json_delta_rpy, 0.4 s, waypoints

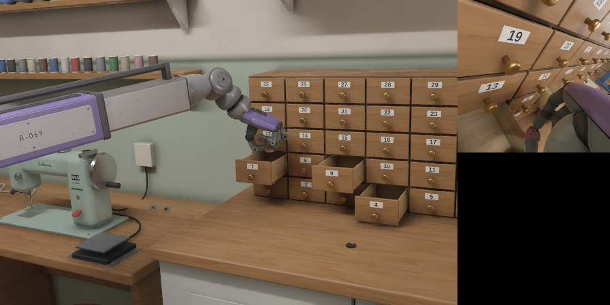R 804 259 149, 12 12 -99, 96 -26 9, 0, tips 18 33 104, 18 62 105, 7 32 73, -8 29 67, -17 30 59. Camera 339 -1045 474, 26 94 -23, 96 -28 -5

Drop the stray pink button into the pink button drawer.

{"arm": {"position": {"x": 2.5, "y": 28.1, "z": -22.4}, "rotation": {"roll": 0.2, "pitch": -0.1, "yaw": 0.1}, "thumb": {"thumb_x": -2.0, "thumb_y": 2.0, "thumb_z": -2.0}, "index": {"index_x": 1.0, "index_y": -5.0, "index_z": -3.0}, "middle": {"middle_x": -0.1, "middle_y": 0.0, "middle_z": -0.2}, "ring": {"ring_x": 0.0, "ring_y": 1.0, "ring_z": -2.0}, "little": {"little_x": 0.5, "little_y": 0.1, "little_z": 0.7}}}
